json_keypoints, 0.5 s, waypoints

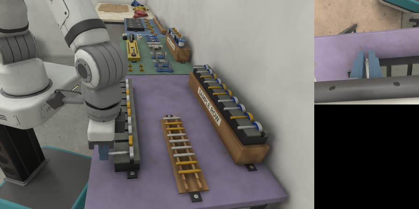R 477 -216 42, -7 -2 -100, -39 92 1, 7. Camera 653 -493 404, -17 81 -57, 97 25 7
{"arm": {"points": [485.2, -214.1, 161.5, 482.0, -228.6, 41.6, 471.4, -203.9, 41.9]}}

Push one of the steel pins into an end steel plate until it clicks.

{"arm": {"points": [499.8, -207.3, 160.2, 495.2, -219.1, 40.5, 487.3, -200.7, 40.6]}}
